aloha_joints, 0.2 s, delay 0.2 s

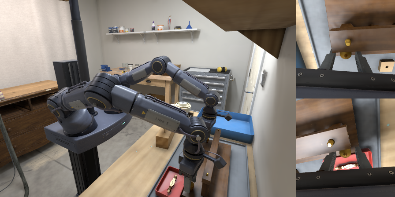R joints 3 68 17 53 -40 67 -150, 644 -152 60, 0 0 -100, -14 -99 0, 44. L joints -12 69 -25 52 3 62 172, 647 178 59, 0 0 -100, -15 -99 0, 44. Torso joints 581. Base. Camera 722 -597 542, -46 82 -33, 88 48 -1
[-0.209, 1.196, -0.429, 0.911, 0.056, 1.084, 3.005, 0.40, 0.051, 1.188, 0.300, 0.920, -0.691, 1.173, -2.613, 0.40, 0.581, 0.000, 0.000, 0.000]

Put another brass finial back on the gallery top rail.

[-0.205, 1.208, -0.428, 0.907, 0.058, 1.073, 3.004, 0.17, 0.053, 1.200, 0.298, 0.918, -0.693, 1.162, -2.613, 0.17, 0.581, 0.000, 0.000, 0.000]
